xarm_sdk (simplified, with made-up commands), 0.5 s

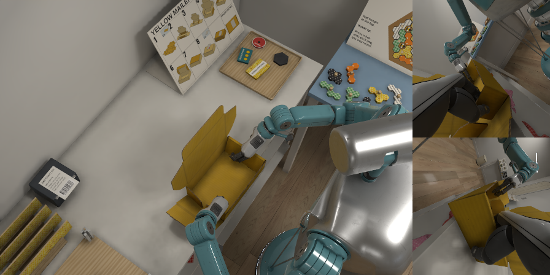R 471 -73 825, 50 3 -87, 1 100 4, 23, tips 16 32 123, 21 70 125, 4 70 125. L 419 169 849, 29 -15 -94, 6 99 -14, 0, tips 16 -39 123, 22 -51 125, 3 -50 125. Base. Camera 155 631 2365, 26 -39 -88, -82 -57 1
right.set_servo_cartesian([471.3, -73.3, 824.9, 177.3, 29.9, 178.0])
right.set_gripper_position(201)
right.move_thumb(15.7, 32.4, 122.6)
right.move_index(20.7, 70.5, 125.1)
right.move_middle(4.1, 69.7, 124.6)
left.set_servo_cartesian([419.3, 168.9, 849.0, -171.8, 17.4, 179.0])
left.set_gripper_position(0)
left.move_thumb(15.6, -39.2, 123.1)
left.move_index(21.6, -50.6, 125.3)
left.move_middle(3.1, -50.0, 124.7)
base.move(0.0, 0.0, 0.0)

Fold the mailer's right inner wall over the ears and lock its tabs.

right.set_servo_cartesian([472.7, -74.8, 822.9, 177.5, 29.8, 178.1])
right.set_gripper_position(47)
right.move_thumb(16.8, 43.0, 119.5)
right.move_index(20.8, 57.2, 122.0)
right.move_middle(4.1, 64.5, 123.2)
left.set_servo_cartesian([420.0, 169.9, 846.3, -172.1, 17.7, 178.8])
left.set_gripper_position(3)
left.move_thumb(17.6, -74.2, 103.1)
left.move_index(17.6, -22.5, 109.4)
left.move_middle(5.1, -36.0, 116.7)
